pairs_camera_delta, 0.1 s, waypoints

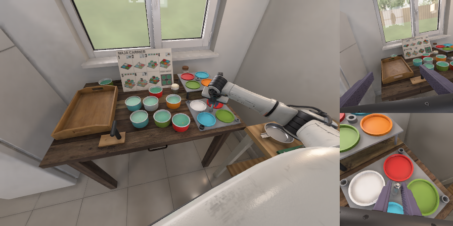R 275 -59 719, 29 24 93, 86 36 -36, 26. L -444 155 137, -5 -54 84, 100 -3 4, 128. Base. Camera 545, 0 -70 -72

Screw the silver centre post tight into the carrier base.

R: position x=-3 y=-1 z=+2 rotation rx=-5.4 ry=-15.7 rz=-13.2 | base forward=+0 left=+0 turn_left=+0.0
